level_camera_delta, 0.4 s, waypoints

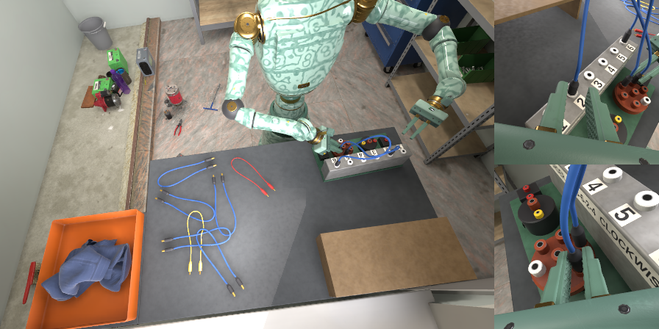R 331 947 544, 82 55 -13, -15 -1 -99, 14. L 563 831 531, -64 49 -60, -68 1 74, 22. Base. Camera 1028, -6 89 45, 100 7 0

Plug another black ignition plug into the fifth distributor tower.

R501501498501500500486 L501501497500500500500 B500500500
